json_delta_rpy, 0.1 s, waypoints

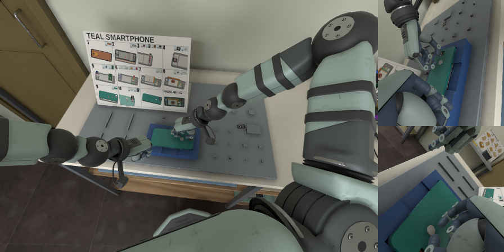R 424 -95 61, -1 2 -100, 44 90 1, 6, tips 15 26 90, 15 53 92, 6 36 62, -8 34 55. L 376 48 93, 1 -1 -100, -47 89 -1, 0, tips 18 -37 67, 15 -40 104, 5 -37 62, -8 -34 56. Base. Head -18 57. Camera 121 -20 629, 51 -17 -84, -31 -95 0

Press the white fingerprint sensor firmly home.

{"right": {"position": {"x": -0.3, "y": -49.5, "z": 5.7}, "rotation": {"roll": 0.0, "pitch": 0.1, "yaw": -12.7}, "grip": 0.14, "thumb": {"thumb_x": -1.0, "thumb_y": -4.0, "thumb_z": 0.0}, "index": {"index_x": -1.0, "index_y": 3.0, "index_z": -1.0}, "middle": {"middle_x": 0.0, "middle_y": 0.7, "middle_z": -0.6}, "ring": {"ring_x": -0.1, "ring_y": 0.1, "ring_z": -0.5}}, "left": {"position": {"x": 15.9, "y": -45.1, "z": 5.5}, "rotation": {"roll": -4.6, "pitch": -2.3, "yaw": 0.1}, "thumb": {"thumb_x": 0.5, "thumb_y": 0.0, "thumb_z": 0.1}, "index": {"index_x": -0.1, "index_y": 0.5, "index_z": 0.8}, "middle": {"middle_x": 0.0, "middle_y": 0.0, "middle_z": -0.1}, "ring": {"ring_x": 0.0, "ring_y": 0.4, "ring_z": 0.1}}, "head": {"pan": 0.2, "tilt": 0.0}}
